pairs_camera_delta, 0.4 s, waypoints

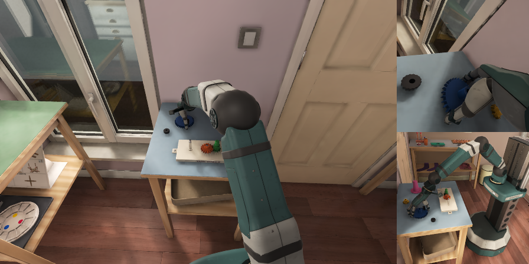R -72 -59 945, 0 71 70, -31 -67 68, 93, tips 15 -7 124, 21 101 126, 4 101 125. Camera 1436, 0 -71 -70

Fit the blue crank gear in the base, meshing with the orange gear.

position x=+0 y=+0 z=+0 rotation rx=+0.0 ry=+0.1 rz=-0.1 grip=-16 thumb thumb_x=+0 thumb_y=+17 thumb_z=+3 index index_x=+0 index_y=-7 index_z=+2 middle middle_x=+0 middle_y=-7 middle_z=+0
